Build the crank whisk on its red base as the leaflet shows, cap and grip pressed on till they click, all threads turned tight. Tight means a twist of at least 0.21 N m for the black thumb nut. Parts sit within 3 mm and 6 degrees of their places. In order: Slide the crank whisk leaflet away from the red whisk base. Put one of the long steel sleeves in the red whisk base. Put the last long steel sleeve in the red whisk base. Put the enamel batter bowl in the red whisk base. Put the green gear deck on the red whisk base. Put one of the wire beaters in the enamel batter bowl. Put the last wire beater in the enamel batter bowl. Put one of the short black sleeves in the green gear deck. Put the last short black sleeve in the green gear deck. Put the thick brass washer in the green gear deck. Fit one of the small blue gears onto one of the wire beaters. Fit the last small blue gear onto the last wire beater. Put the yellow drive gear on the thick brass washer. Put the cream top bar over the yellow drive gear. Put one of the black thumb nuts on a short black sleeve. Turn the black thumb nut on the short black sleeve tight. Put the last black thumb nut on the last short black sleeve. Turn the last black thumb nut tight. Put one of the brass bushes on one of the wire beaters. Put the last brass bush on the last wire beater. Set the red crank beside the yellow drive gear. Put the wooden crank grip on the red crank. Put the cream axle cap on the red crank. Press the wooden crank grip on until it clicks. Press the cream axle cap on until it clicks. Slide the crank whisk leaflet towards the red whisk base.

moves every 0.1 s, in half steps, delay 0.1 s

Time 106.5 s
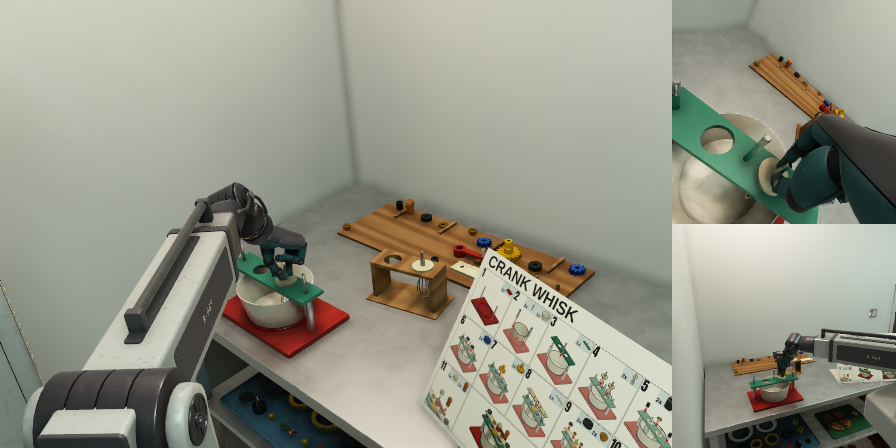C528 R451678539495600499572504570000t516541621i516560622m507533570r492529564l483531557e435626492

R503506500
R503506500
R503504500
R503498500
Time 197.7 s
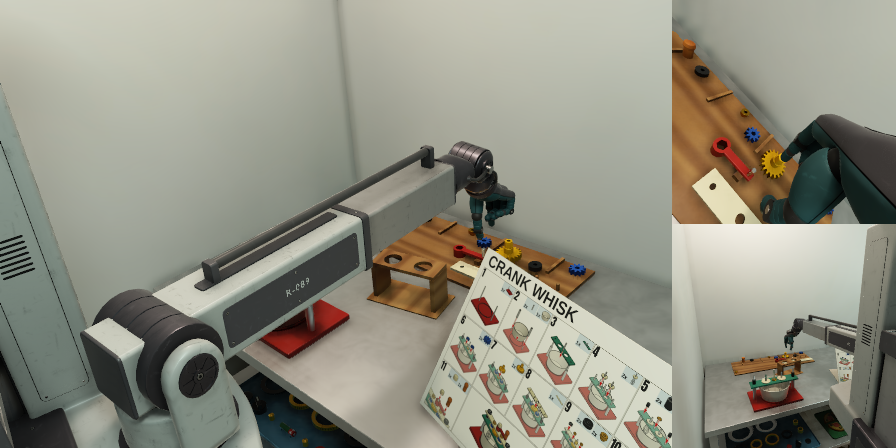C528 R562681572499600500558500582024t515517622i515575623m506536586r491531578l482532570e533629528

R602516480498516499500i500505500m500501502r500500501
R600516478500514497500m500500501l500500501
R600516476500514497500
R601516474500516497500
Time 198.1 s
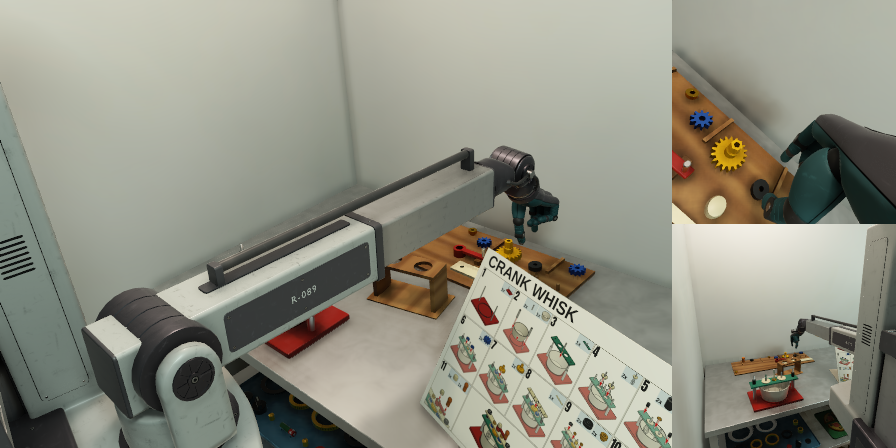C528 R584684568499600500566500575024t515518622i515577623m506537587r491531578l482533570e550632527

R596518475500516500500
R575526478500512500500
R551532485500508497500
R525532492500506497500
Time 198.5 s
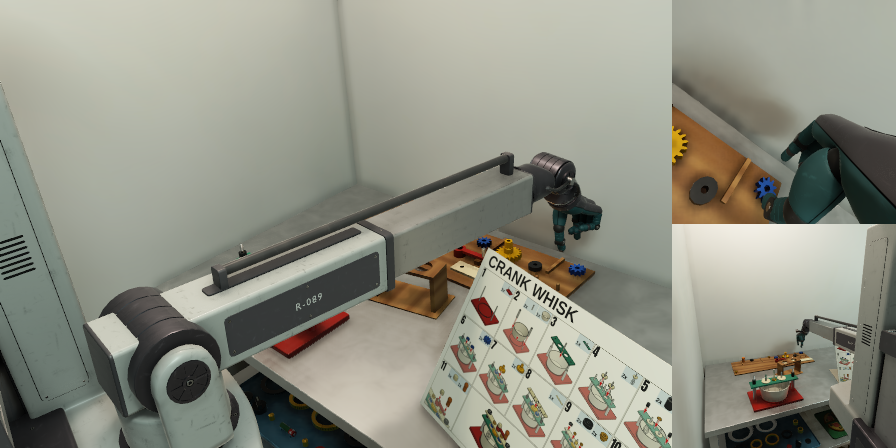C528 R603689563499600500574501568024t515518622i515578623m506537587r491531578l482532570e566636525

R507526498
R500514500
hold
hold
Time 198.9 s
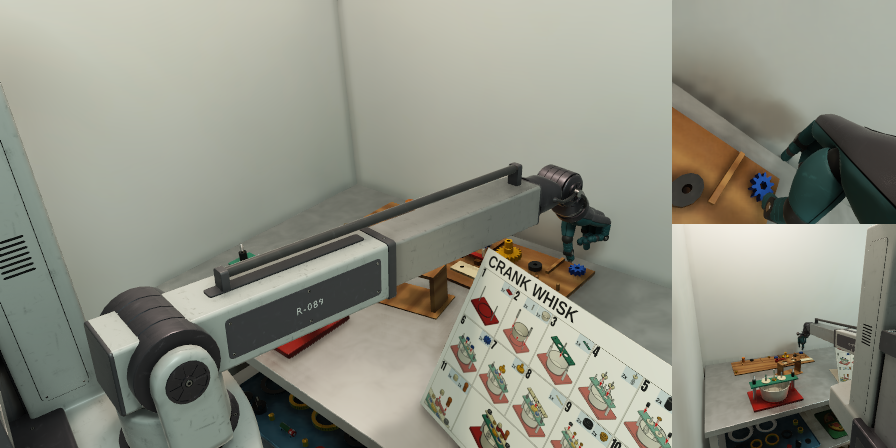C528 R606694562500600500576500566024t515518622i515578623m506537587r491531578l482532570e569641525

hold
hold
R501500498500508500500
R500500497501516498500
R500500497503524497500
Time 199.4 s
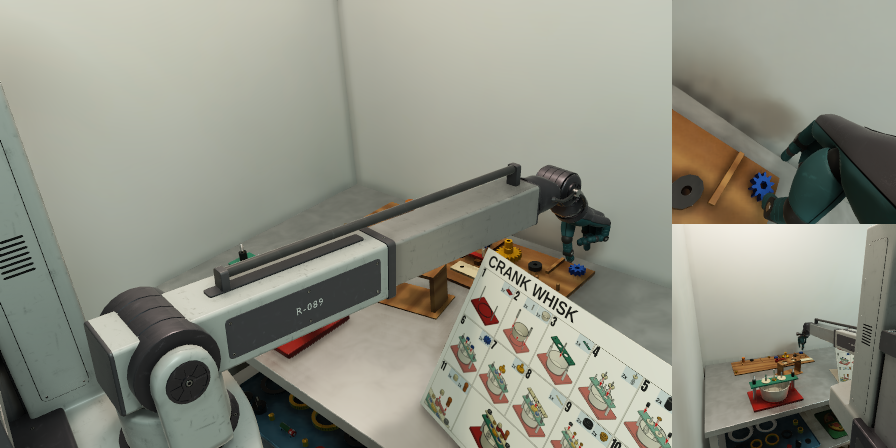C528 R606694562500600500578500563024t515518622i515578623m506537587r491531578l482532570e568641525

R500500497502530494500
R500500497502536494500
R500500497502538494500
R498500499502538494500
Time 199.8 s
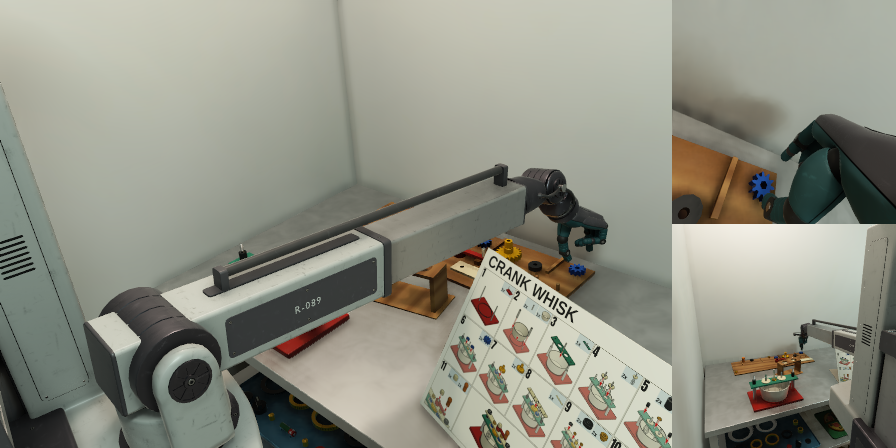C528 R606695562504600502590496543024t515518622i515578623m506537587r491531578l482532570e563642528

R498500499502538494500
R500500497502538494500
R500506497501536496500
R500528497500522497500
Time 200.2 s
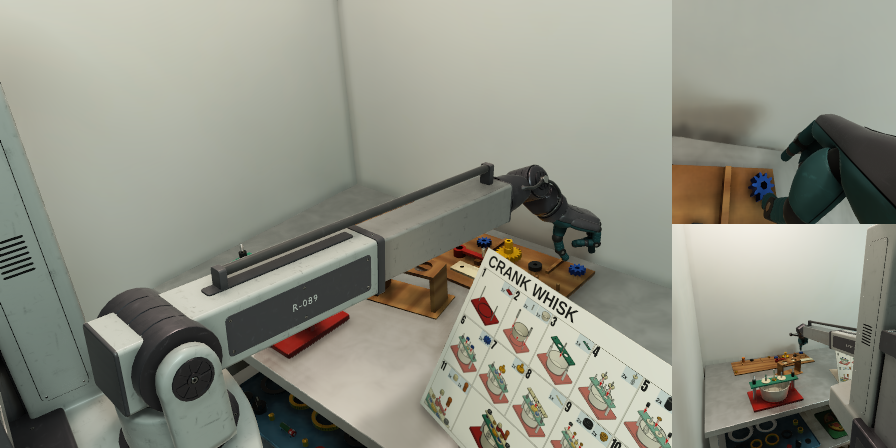C528 R606695562509600502598491516024t515518622i515578623m506537587r491531578l482532570e557644534

R500548500498510499500
R500546500
R501528498
R501512498
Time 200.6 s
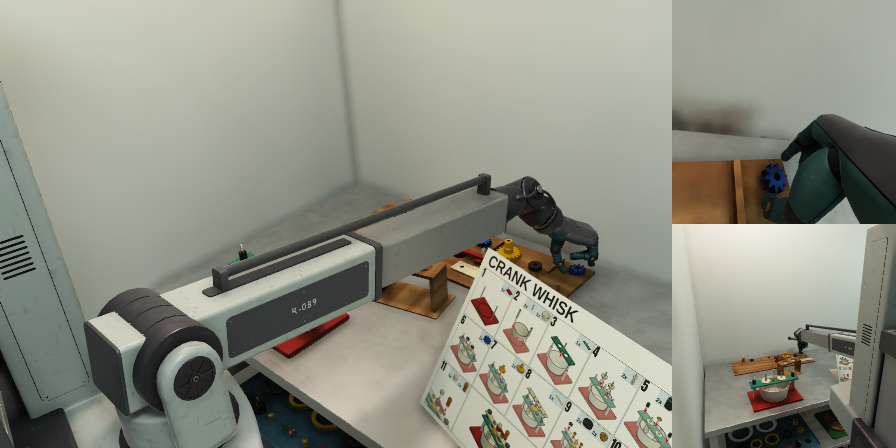C528 R606703562510600500599490509024t515518622i515578623m506537587r491531578l482532570e556651538

R501504498
hold
hold
Rt500499501
R501502498
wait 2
R503502500t500503500i500496500
Rt500504500i500495500
hold
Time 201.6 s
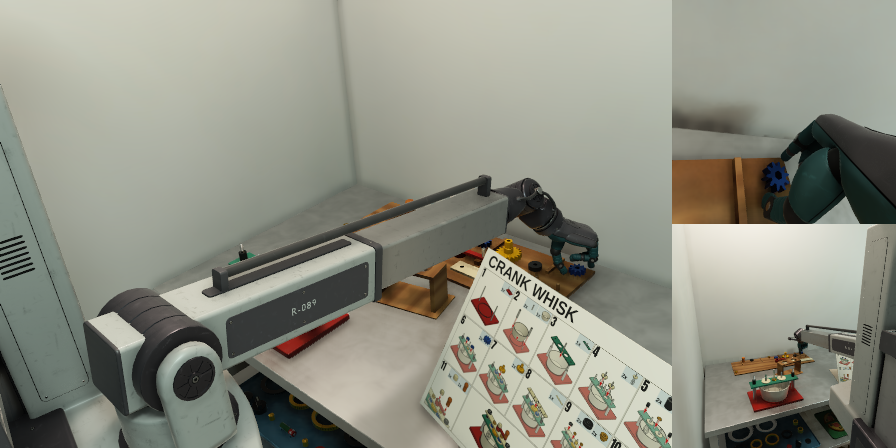C528 R606703562509600500599491509024t515518622i515577623m506537587r491531578l482532570e556652538

R501502498t500505500i499495500
Ri500496500
Rt500505500i500495500
Rt500505500i501493500
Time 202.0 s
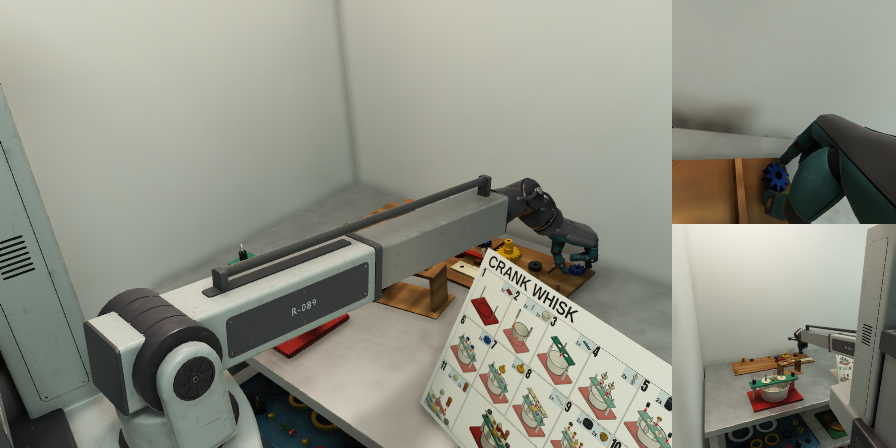C528 R606703562509600500599491509017t515522622i515571623m506536587r491531578l482532570e556652538

Rt500505500
Rt500505499i500495499
Rt500506498m500500499r500500499
Rt501511497i501491499m500498496r500499496l501499497
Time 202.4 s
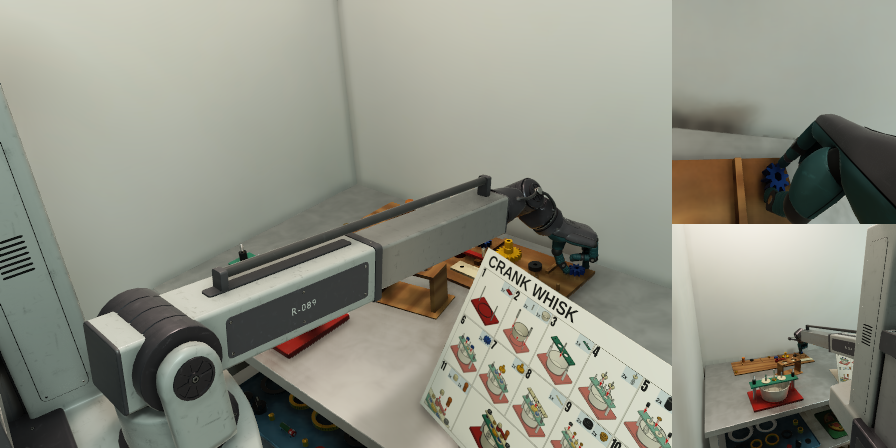C528 R606703562509600500599491509012t515524623i516566623m506536587r491531578l482532570e556652538

Rt501515495i502486497l502499496
Rt501513496m500498496r500499496
Rt501513496i502486497m500498496r500499496l502500496
Rm500498496r500499496l501500496
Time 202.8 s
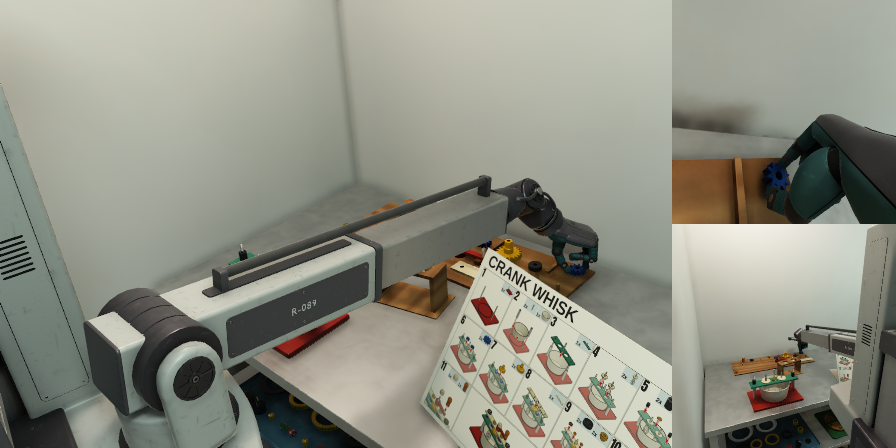C528 R606704561510600500599490509008t515527621i515565623m506535583r491530575l483531567e556652537

Rm500499496r500499496
Rm500499496r500499496l501499496
R497494497m500499496r500499496l501500496
R491480495m500499496r500499496
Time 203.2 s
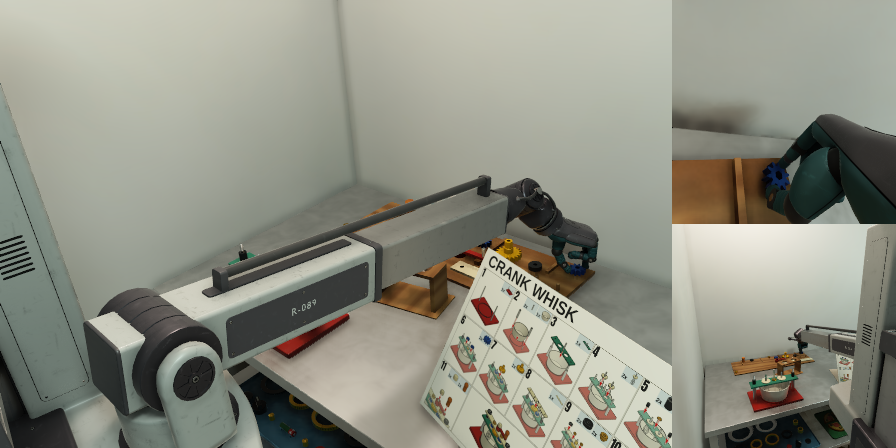C528 R606703561510600500599490509007t515527621i515565623m506533579r492529571l483531562e556652537

R469468488502502501500t501512497m500499496r500499496l500500497
R441462478502504501500t501510498i502491498m501499496r500500496l500500498
R419460470500504500500t500507499i501493498m501500496r500500496
R410460468500504500500t500507499i501493498
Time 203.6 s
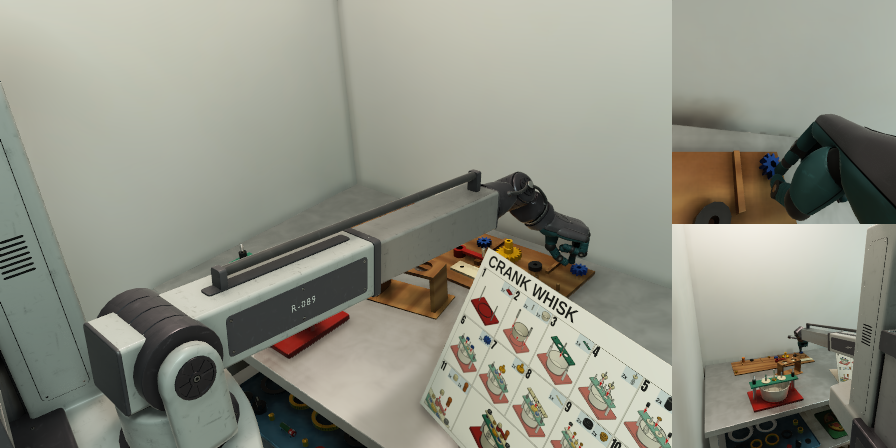C528 R599698559509600501599490507000t516539618i517552620m507532574r492528567l483531558e549646535

R426466473500504500500t499493503i500501500m499505514r499503512l499501514
R465482487t499497503
R493496496t499500502i500501500m499504513l499502512
Rr500501503
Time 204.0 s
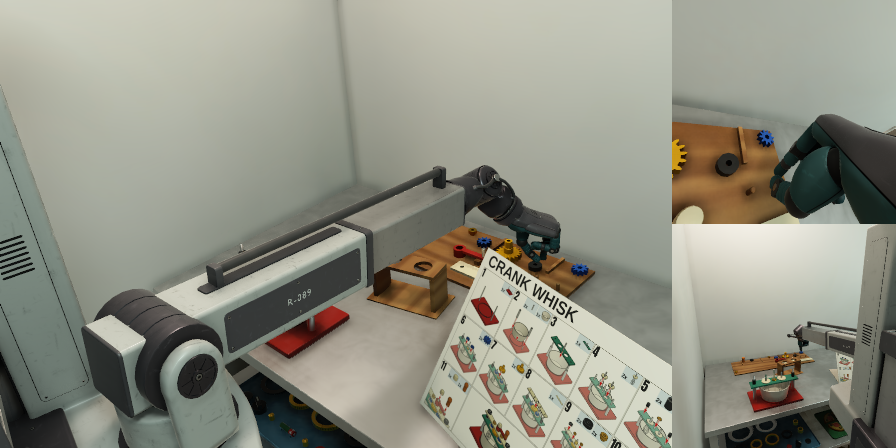C528 R584691554510599501599490505000t515537621i518552620m507535582r491530575l482531566e535641530

R506500499500498500500t500501500i499506501
R512500502500492500500t500496500i498509502
R520502504500484503500t500492500i498512502
R529504506500476503500t500489500i498511502
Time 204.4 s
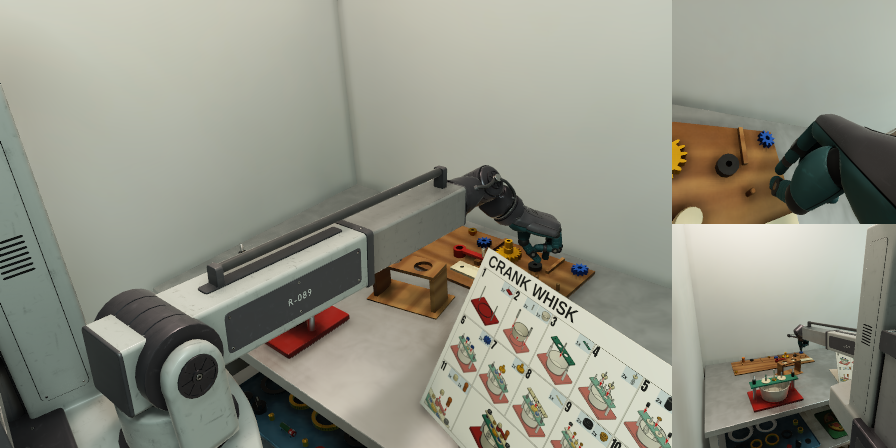C528 R585691554510599501599490507000t515537622i517557621m506536587r491531579l482532570e536641529

R538506508500470503500t500488500i499511501
R541506510499466504500t500488500i499511501
R542506511499466504500t500490500i500511500
R542506511499466504500t500493500
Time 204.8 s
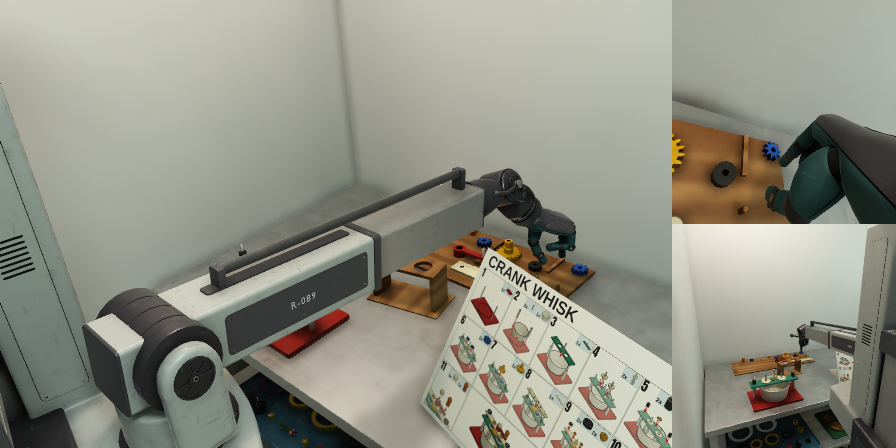C528 R592692556507600502596493528014t515525622i515570623m506536587r491531579l482532570e545641526

R542506511499466504500i500504500
R542504511500464503500
R542504511499466502500
R536504509499470502500
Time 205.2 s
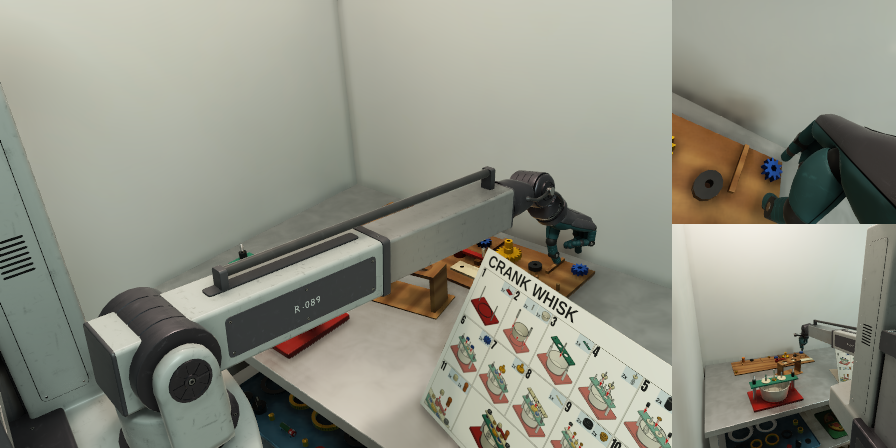C528 R601694559504600502586496551024t515518622i515578623m506536587r491531579l482532570e558642524

R531504507500476503500
R520504504500484503500
R513502503499490502500
hold
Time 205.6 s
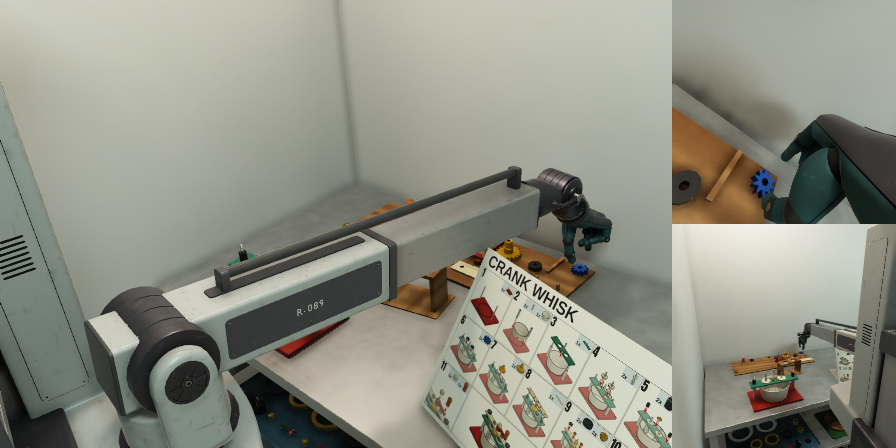C528 R607695561502600502575497566024t515518622i515578623m506536587r491531579l482532570e568642523

hold
hold
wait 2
R498500499
hold
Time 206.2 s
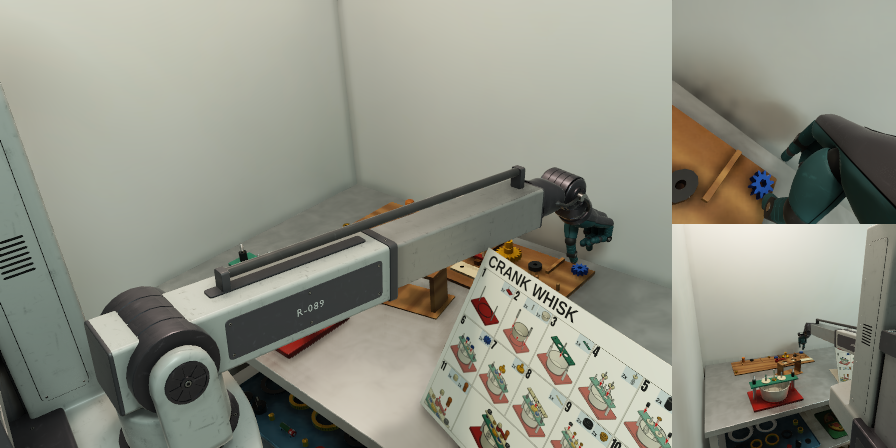C528 R608695561502600501574498567024t515518622i515578623m506536587r491531579l482532570e569642524

hold
R501512498
R501526498
R501538498
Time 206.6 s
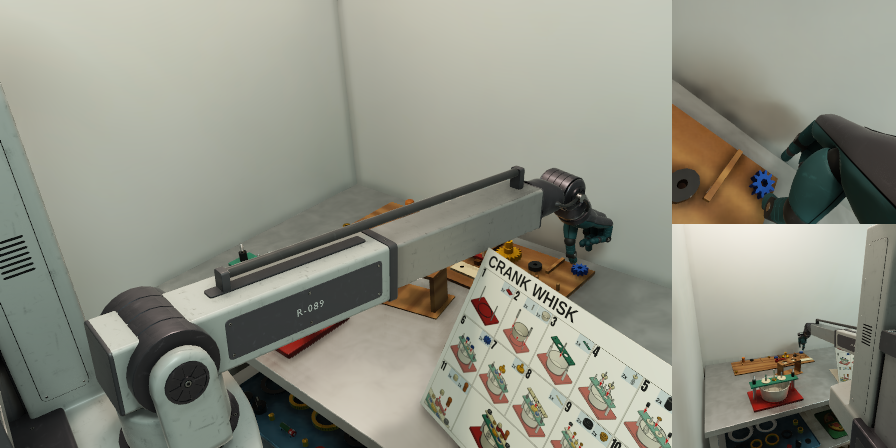C528 R607696561502600501574498567024t515518622i515578623m506536587r491531579l482532570e569643524

R503538500
R503530500
R501518498
hold
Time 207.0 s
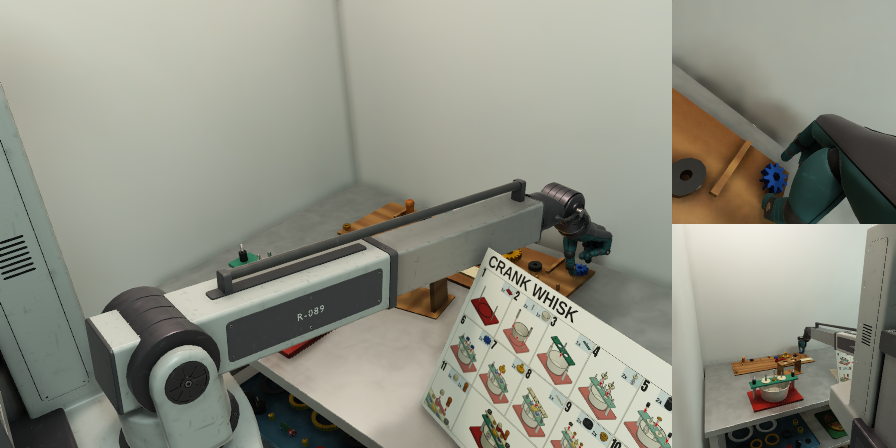C528 R608703562502600501574498567024t515518622i515578623m506536587r491531579l482532570e570649524

hold
R501500498
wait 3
R501498498
hold
hold
R500498500
hold
hold
R501500498
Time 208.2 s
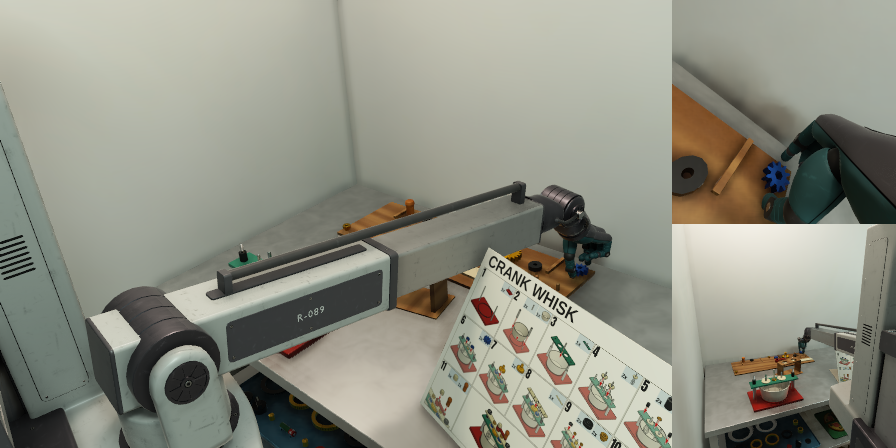C528 R607704561502600501574498567024t515518622i515578623m506536587r491531579l482532570e569650524

Rt500504500i500497500
Rt500506500i500495500
hold
Rt500504500i500494500
Rt500503500i500494500
Rt500503500i500493499
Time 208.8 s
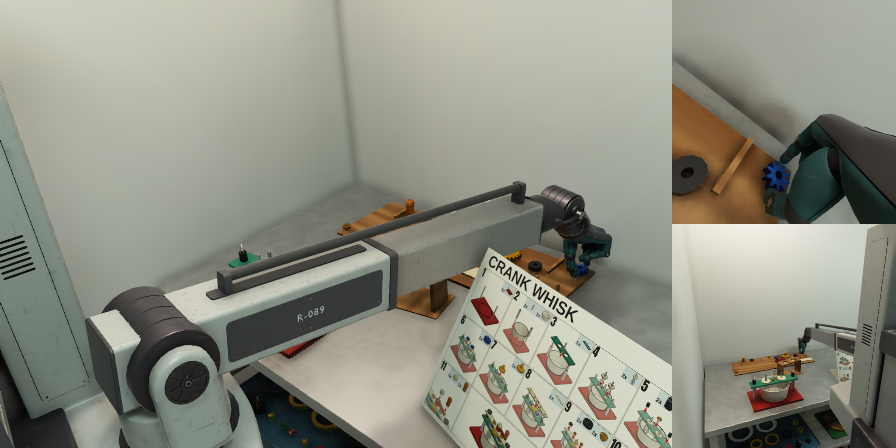C528 R607704561502600501574498567016t515523622i515573623m506536587r491531579l482532570e569650524

Rt500503500i500493499
Rt500499500i500499500
Rt501505499i501495500m500499499r500500498l501500499
Rt501511497i501490498m500498496r500499496l501499496
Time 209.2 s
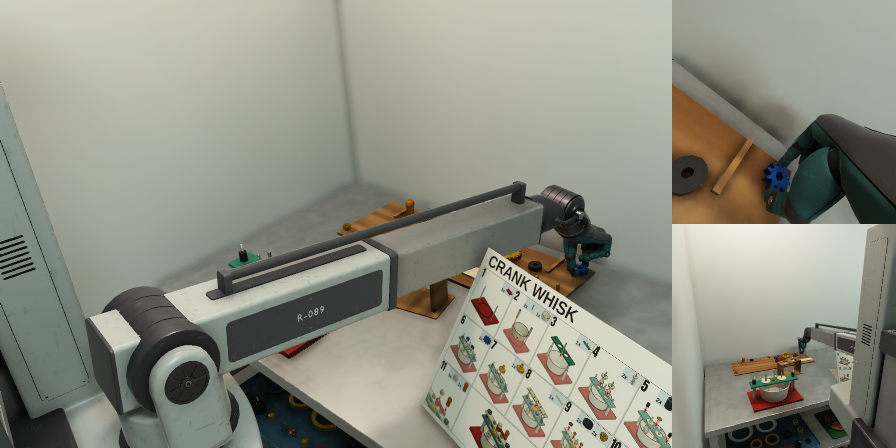C528 R607704561502600501574498567013t515524622i515567623m506536587r491531579l482532570e569650524

Rt501514496i502486497l502499496
Rm500498496r500499496l502499496
Rt501514496m500498496r500499496l502499496
Rm500498496r500499496l501499496
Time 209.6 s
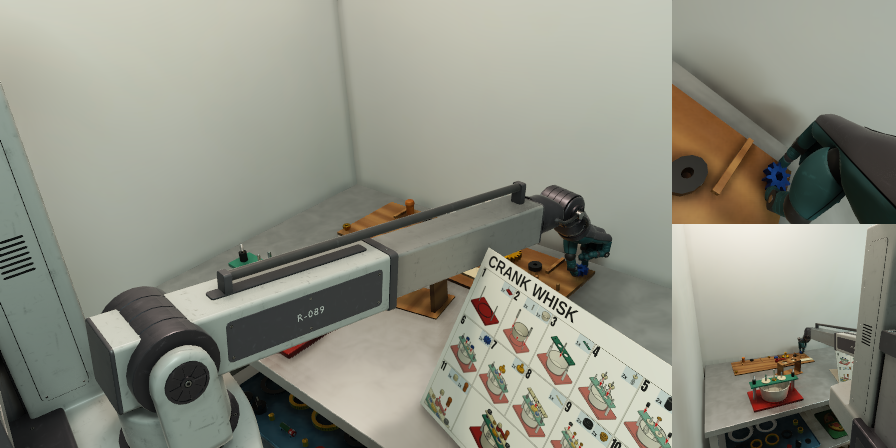C528 R607704561502600501574498567009t515526622i515565622m506535583r491531575l483531566e569650524

Rm500499496r500499496l501499496
Rm500499496r500499496l501499496
Rm500499496r500499496
R496490499m500499496r500499496l500500498
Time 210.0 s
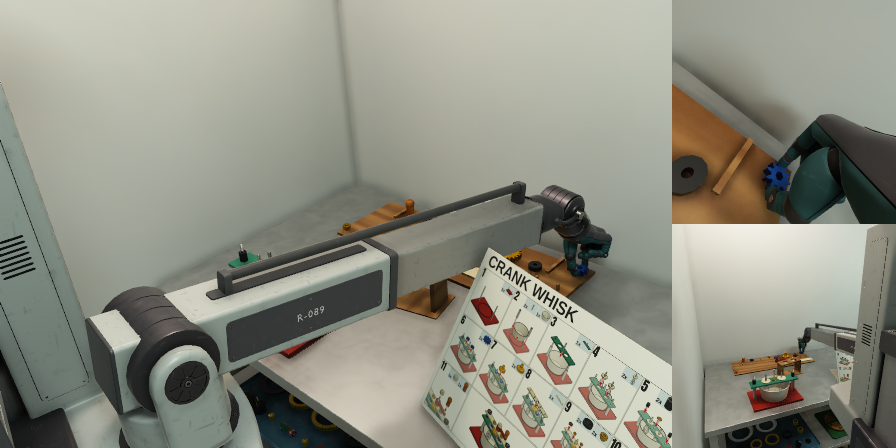C528 R607704561502600501574498567008t515526621i515566623m506533578r492529571l484530560e569650524

R488474498502502501500m501499496r500499496
R469458500502506501500m501499496r500499496l500501499
R440450500500512500500
R418444503500516500500m500500497r500500496l500501499
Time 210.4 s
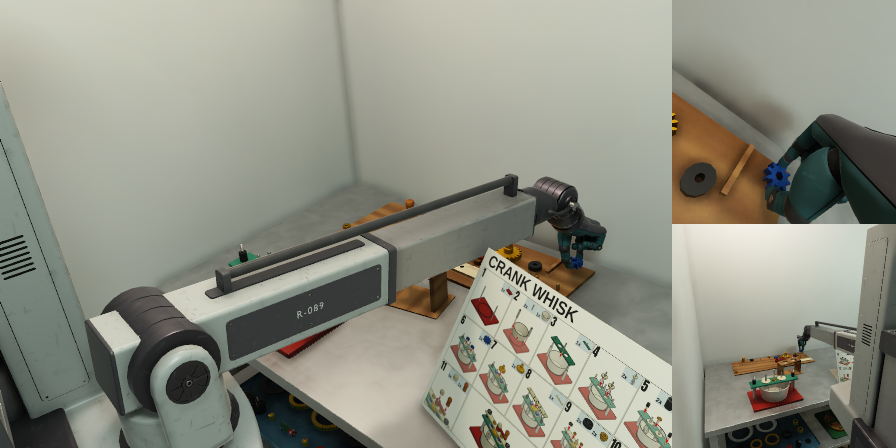C528 R603698562501600502576498565008t515526621i515566623m507532573r492528567l484530558e566646523

R411440502500516500500
R408442502500516500500
R406444501500518500500i502487497m500501498
R406446498499518502500
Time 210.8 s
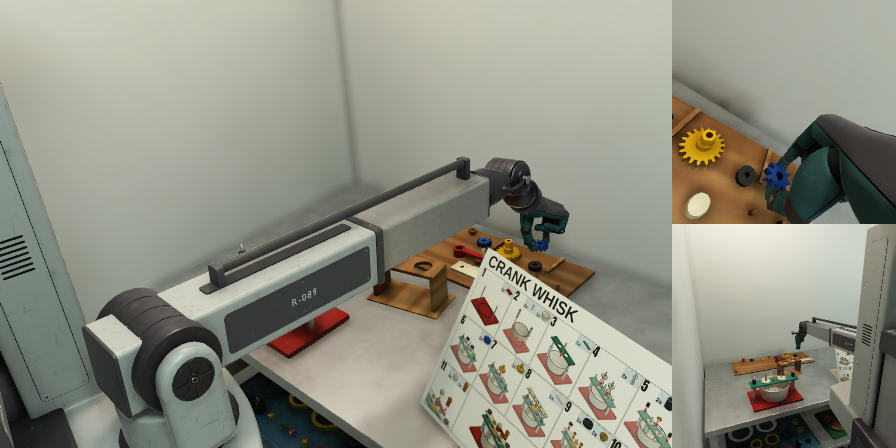C528 R583685562502600502583497555008t515526621i515566623m507532571r492528565l483531557e546635525

R404446497499516502500
R403450496499516502500
R401454494499518502500
R400456493499518502500
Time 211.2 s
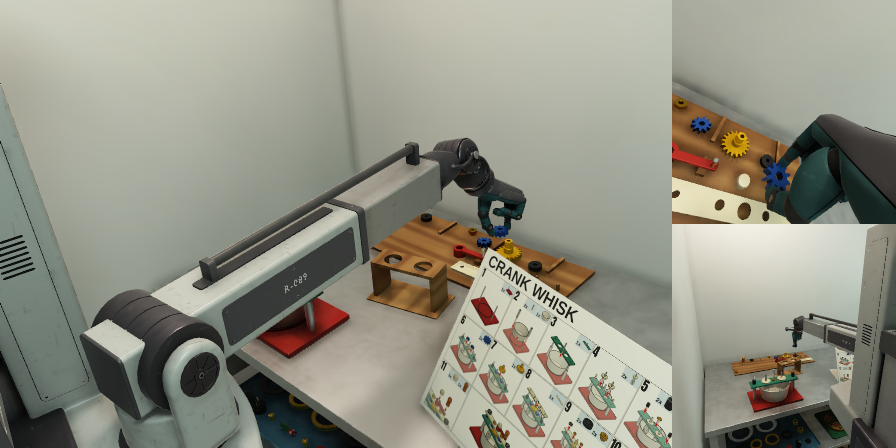C528 R562674561502600502590497544008t515526621i516566623m507533570r492528565l483531557e524625525

R400458493500516500500
R400462490500516500500
R399466487499518502500
R396470485499518502500
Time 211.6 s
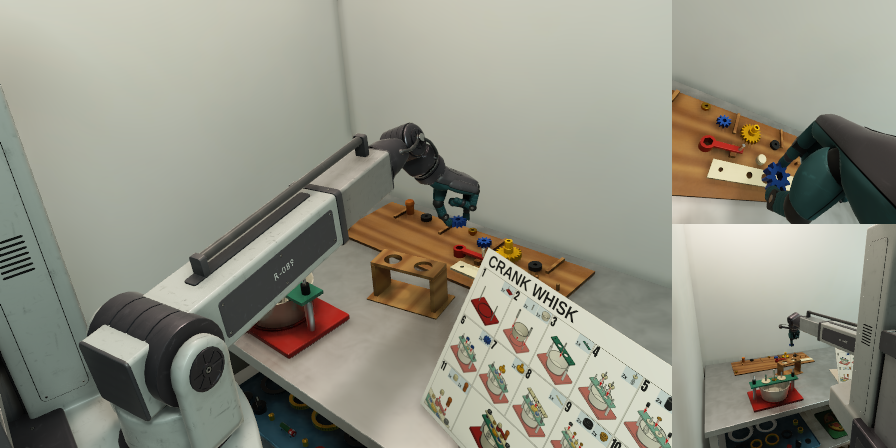C528 R540665559503600501595496532008t515526621i516565623m507533570r492528565l483531557e503618525

R395474484499516502500
R395476484500516503500
R396482482500518503500
R396486479499518502500
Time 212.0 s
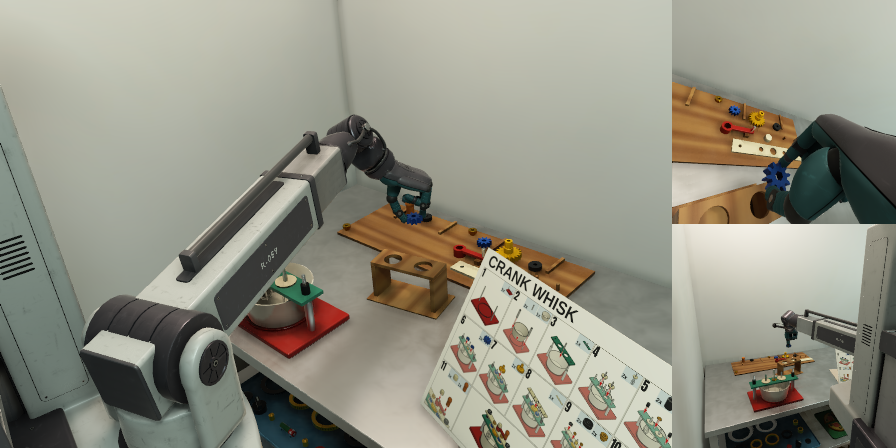C528 R517660556503600502598497519008t515526621i516565623m507533570r492528565l483531557e482613523

R394490478497516503500
R394494475497516503500
R395498474499516502500
R393502472499516502500
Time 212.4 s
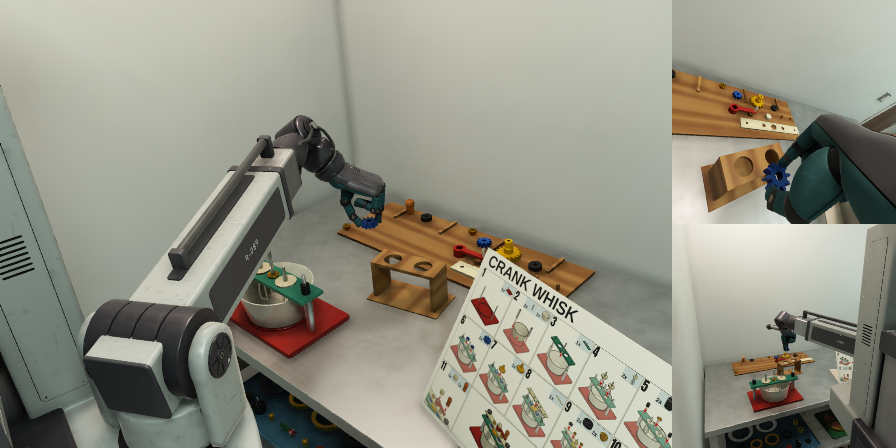C528 R494657550503600501600497507008t515526621i516565623m507533570r492528565l483531557e461611520

R395508471497518503500
R396512469499518504500
R397516468499516504500
R406516467499516502500
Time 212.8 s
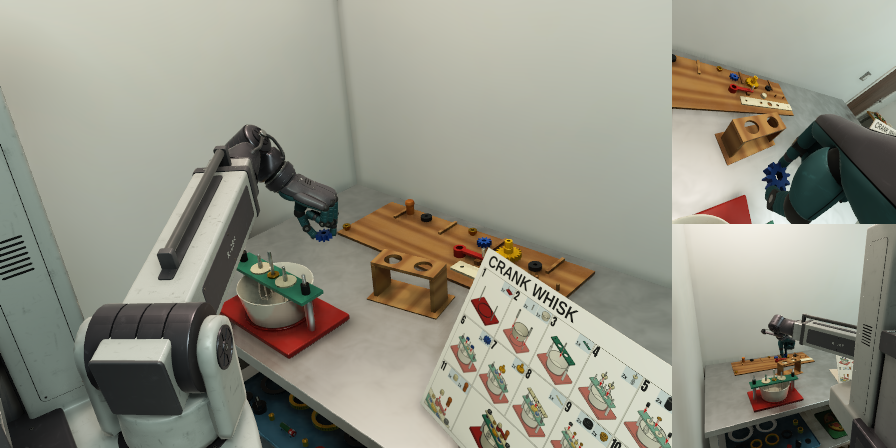C528 R471659544503600501600497494008t515526621i516565623m507533570r492528565l483531557e442612517

R418516471499514502500
R437514479497510503500
R459510487497506503500
R478506492497504503500
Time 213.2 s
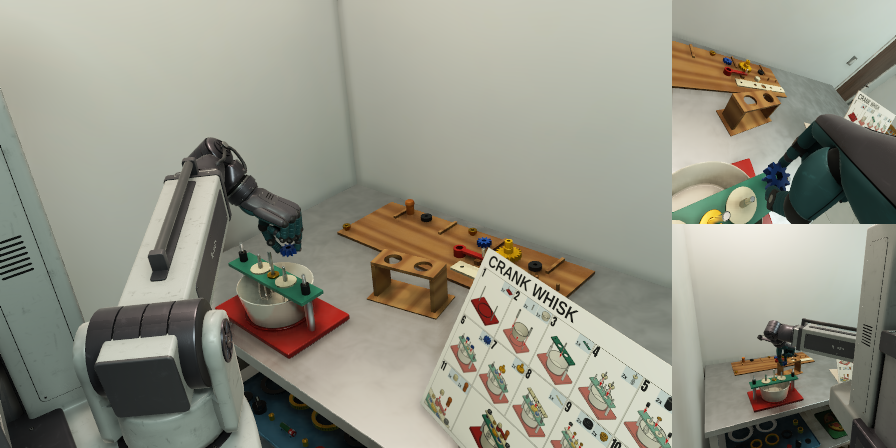C528 R455662538504600501599497485008t515526621i516565623m507533570r492528565l483531557e428615513

hold
hold
hold
hold
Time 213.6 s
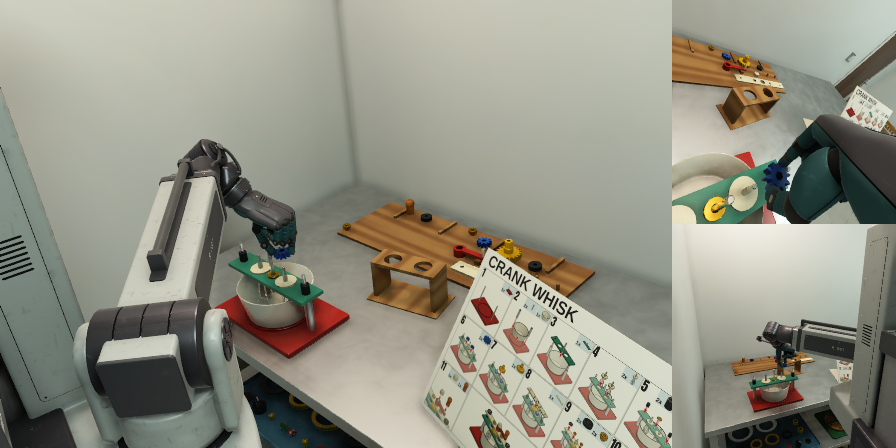C528 R453662537503600500599497483008t515526621i516565623m507533570r492528565l483531557e425615513

Rt502514496r500501498
hold
R504500501
hold
hold
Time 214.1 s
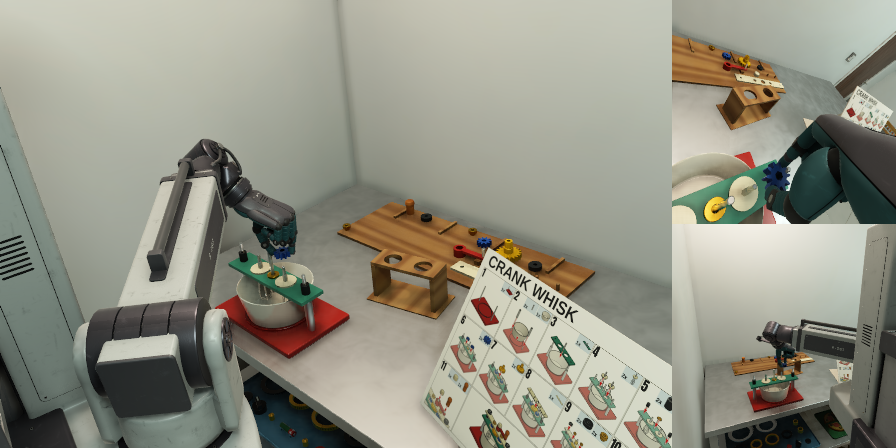C528 R453662537503600500599497483008t515526622i516565623m507533570r492529564l483531557e426615513

hold
R502500501500506500500
R500500503500514500500
R499502504500524500500
R499504504500530500500
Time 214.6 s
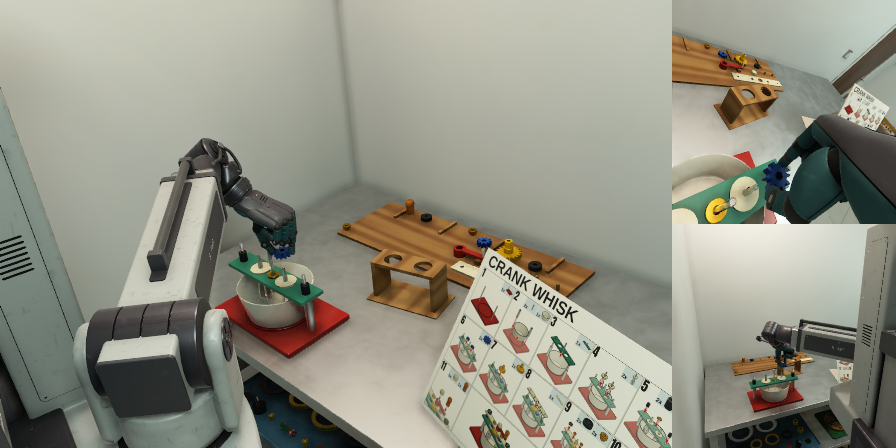C528 R453663538503600500598497479008t516526622i516565623m507533570r492529564l483531557e425615515

R499504504502532501500
R499502504502534501500
R499502504500530500500
R499502504499524502500
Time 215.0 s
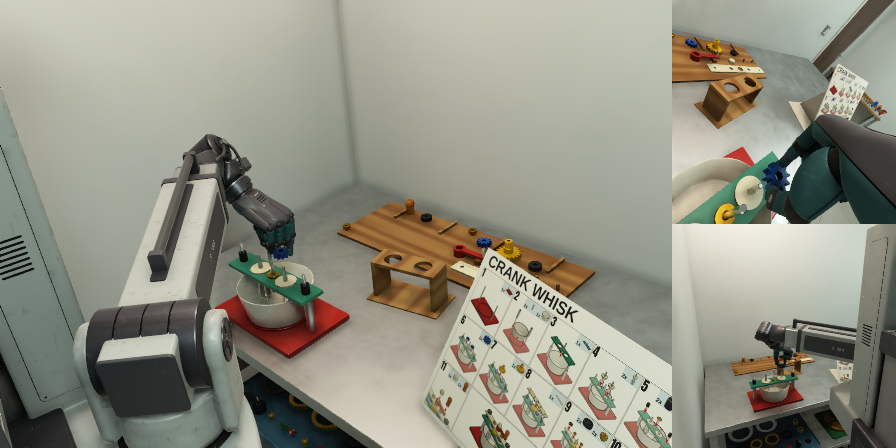C528 R452663539502600500590498456008t516526622i516565623m507533570r492529564l483531557e426616522

R500502503499516502500
R503500503500510500500
R503500500
hold
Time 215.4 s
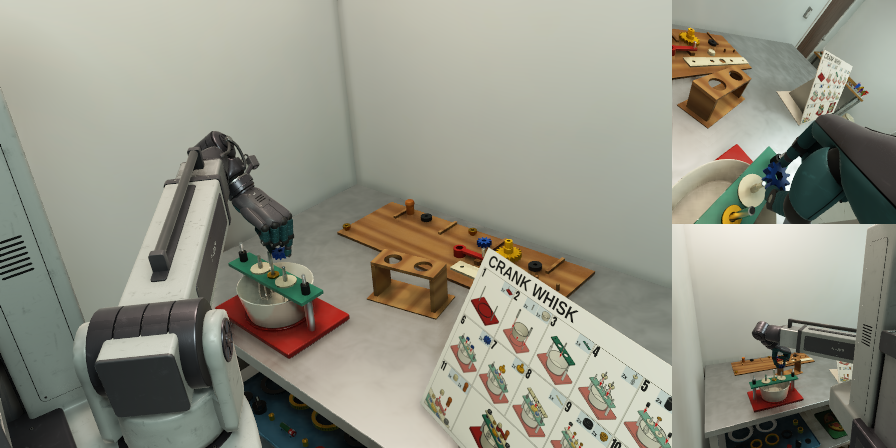C528 R451664540502600499583498445008t516526622i516565623m507533570r492529564l483531557e427616527

hold
hold
R503502500
R503506500
R503510500
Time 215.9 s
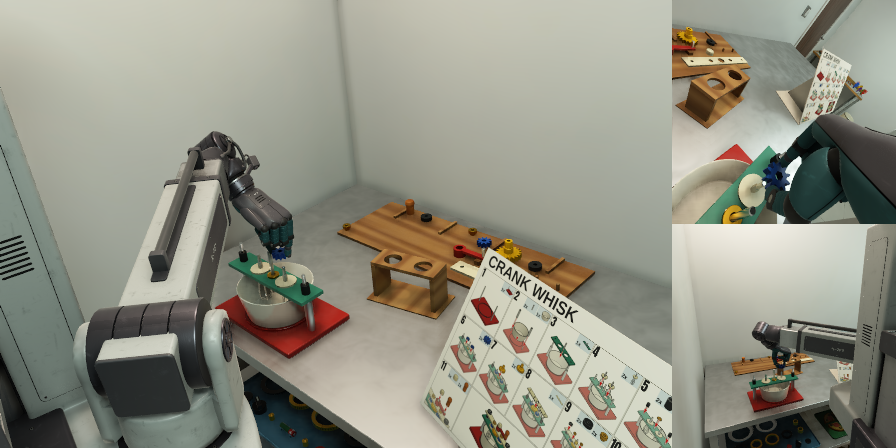C528 R451664540502600499583498444008t516526622i516565623m507533570r492529564l483531557e427616527

R503512500
R503512500
R504510501500498500500
R504510501
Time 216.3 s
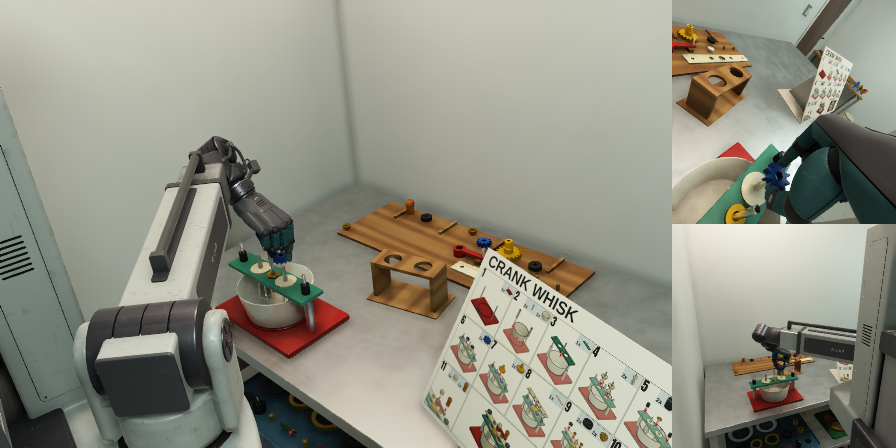C528 R451667540502600499583498445008t516526622i516565623m507533570r492529564l483531557e427618527

R503512500
R503510500
R503508500
R503508500
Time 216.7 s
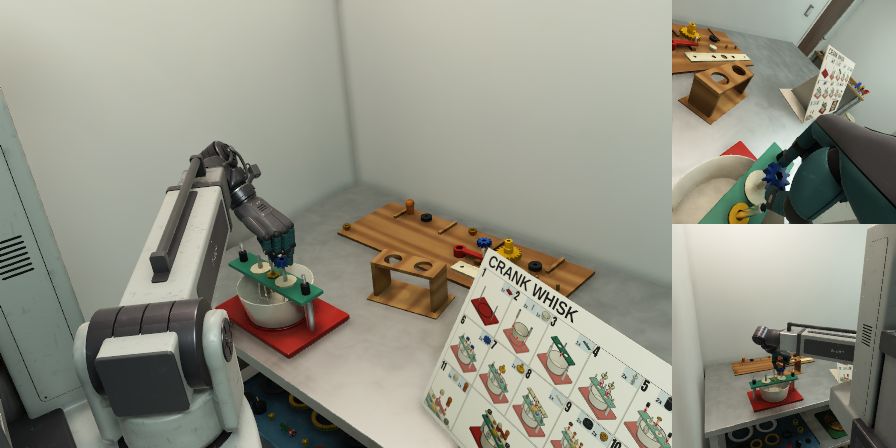C528 R451669540503600499584497445008t516526622i516565623m507533570r492529564l483531557e426620527

R503510500
R503510500
R503510500
R503512500
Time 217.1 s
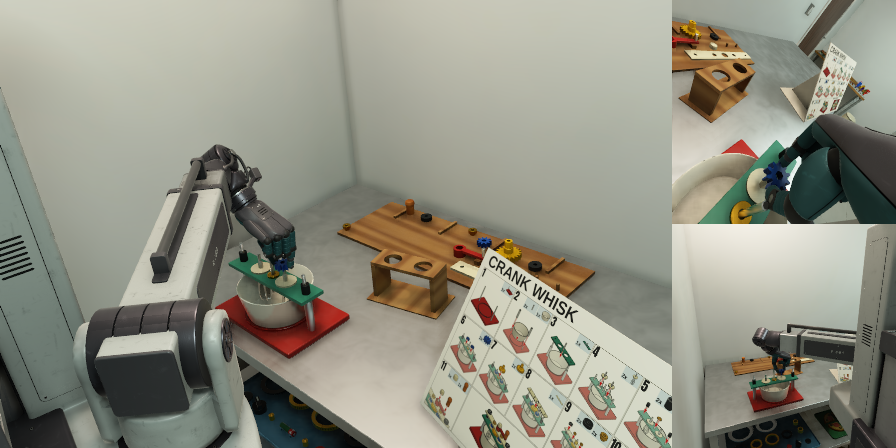C528 R451671540502600499584498445008t515526621i516566623m507533570r492529564l483531557e427622527

R503512500t502508498i501492499
R503510500
R503510500t502509498
R503510500t501507499i500492499
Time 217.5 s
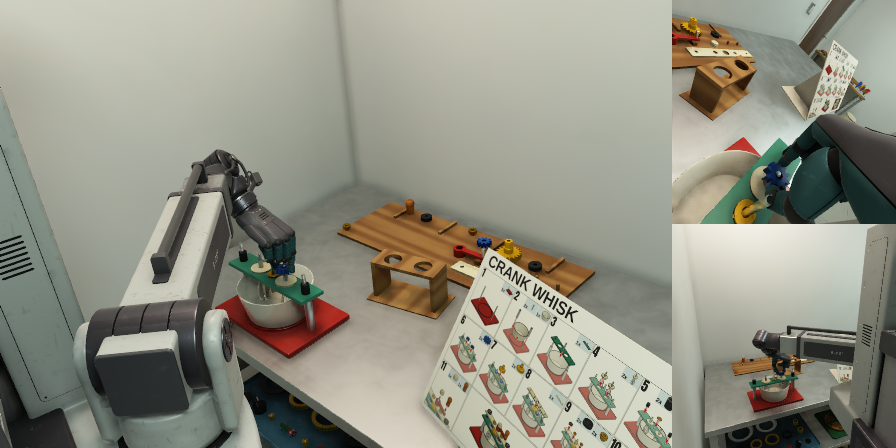C528 R451674540503600499584497445008t516526621i516566623m507533570r492529564l483531557e427624527

R503512500t501506499i500495499m500500502l501500502
R503510500499502502500m500500503r499501500l501500503
R503508500499508502500m499500504r499501501l501500504
R504506498500516500500
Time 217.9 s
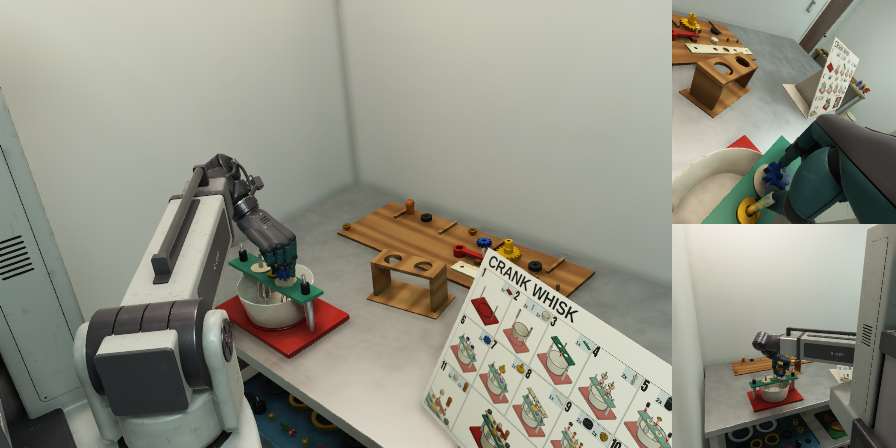C528 R451676540502600499583498444009t516526622i515567623m507533572r492529565l483531558e427626527

R503506497500518500500
R503506497500518500500
R504506498500520500500i501493499m500500501r500500499
R503498500500496500500t501507498i501491499m501500500r500500498
